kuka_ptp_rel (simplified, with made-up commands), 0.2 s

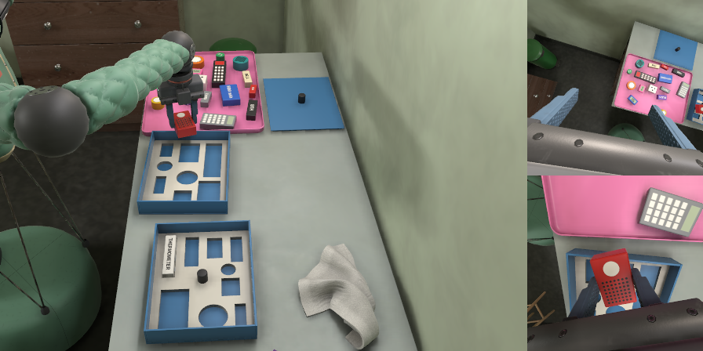R joints 118 48 -116 123 -77 76 -33, 637 -177 90, 0 0 -100, 98 21 0, 49. L joints 137 69 -91 117 105 -103 50, 583 386 478, 43 0 -90, 0 -100 0, 110. Torso joints 546. Base. Camera 659 -1447 966, 12 75 -65, 99 -14 2

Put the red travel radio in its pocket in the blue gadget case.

R: PTP_REL {A1 0.12, A2 2.02, A3 -0.86, A4 -0.39, A5 -0.50, A6 0.24, A7 7.16}
R: GRIP(39.4)
